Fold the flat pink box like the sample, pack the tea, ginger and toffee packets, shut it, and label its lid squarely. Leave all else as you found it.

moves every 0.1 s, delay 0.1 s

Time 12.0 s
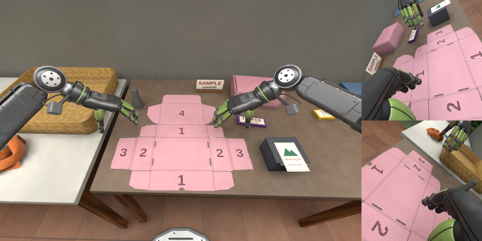C549 R549612342493600500400493501096t515488623i521606624m504606625r487607622l472604602e617565282 L450608338510599492403508475096t515512623i521394624m504394625r487393622l472396602e386579275 E500549

L518508508506514500500e510492518
L515506507505512501500e509491516
L511504506504509501500e508492514
L509503504503507501500e507494511
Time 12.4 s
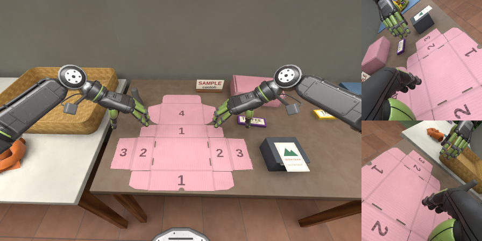C549 R549612342493600500400493501096t515488623i521606624m504606625r487607622l472604602e617565282 L457611342508600497400508494096t515512623i521394624m504394625r487393622l472396602e390575282 E500549

L506503503503506501500e505495508
L503501502502504500500e503496505
L501500500
L500499499501500500500
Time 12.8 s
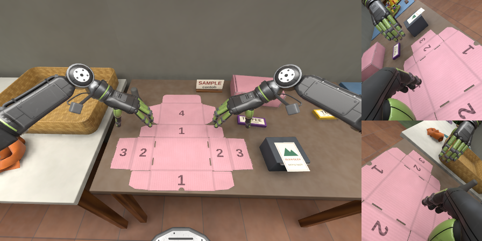C549 R549611342493600500400493501096t515488623i521606624m504606625r487607622l472604602e617565282 L458612343507600499400507501096t515512623i521394624m504394625r487393622l472396602e391573285 E500549

hold
hold
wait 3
L500498498
hold
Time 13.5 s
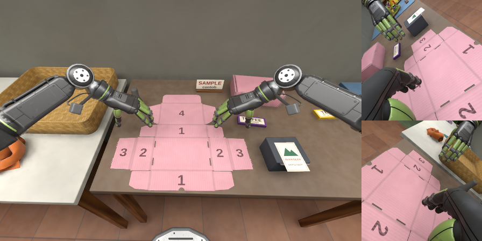C549 R549611342493600500400493501096t515488623i521606624m504606625r487607622l472604602e617565282 L459612343507600500400507500096t515512623i521394624m504394625r487393622l472396602e391573284 E500549

hold
hold
R496509505500500502500 L503508483500500498500
R493518512500500504500 L507517466500500496500
R491521514500500504500 L507521459500500495500
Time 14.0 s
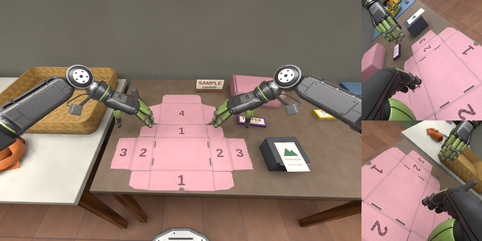C549 R548615344491600500400491501096t515488623i521606624m504606625r487607622l472604602e615568284 L460615338509600500400509501096t515512623i521394624m504394625r487393622l472396602e387575279 E500549

R490520515500500504500e485510512 L507520460500500495500
R490521515500500505500 L508520460499500495500
R492521515501500504500 L508520460499500495500
R492521515501500504500 L508520461500500495500
